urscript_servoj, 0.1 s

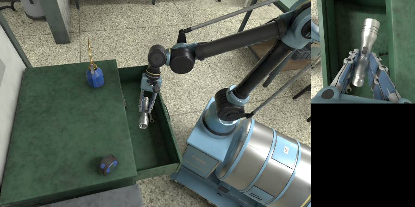R joints -28 -11 118 22 82 86, 595 283 175, -6 39 -92, 87 47 14, 29. Camera 318 756 945, 26 -54 -80, -85 -52 8
servoj([-0.4862, -0.1849, 2.0670, 0.3783, 1.4337, 1.5014])
rq_move(193)

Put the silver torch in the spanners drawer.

servoj([-0.5006, -0.1291, 2.1733, 0.3812, 1.4260, 1.5139])
rq_move(255)
